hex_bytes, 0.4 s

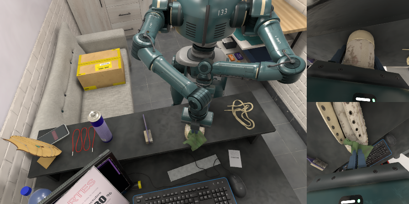R 108 710 394, 1 100 0, 95 -1 -30, 4. L 150 764 544, -13 90 -42, 96 0 -30, 66. Base. Camera 785, -7 79 61, 100 9 0

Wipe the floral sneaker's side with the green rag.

83586D58883D7B2996FFF7D77CC77474D7CB8C67D2800800800
